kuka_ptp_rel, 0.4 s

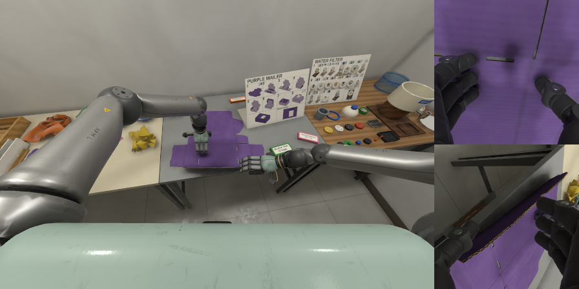R joints 70 65 -113 111 -19 16 44, 414 -148 904, 7 76 -64, 7 64 77, 66, tips 0 -42 145, 23 41 147, 0 41 147, -23 41 147. L joints 83 7 -122 61 -57 10 -30, 590 83 840, -1 0 -100, 100 2 -1, 66, tips 0 43 145, 23 -41 147, 0 -41 147, -23 -40 147. Torso joints 837. Base. Head 0 56. Camera 120 -3 1552, 56 0 -83, 0 -100 0

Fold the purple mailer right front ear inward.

R: PTP_REL {A1 1.56, A2 -6.99, A3 1.25, A4 -9.36, A5 -0.75, A6 4.33, A7 2.85}
L: PTP_REL {A1 0.04, A2 0.06, A3 0.03, A4 0.14, A5 -0.02, A6 -0.06, A7 0.05}
L: GRIP(69.0)
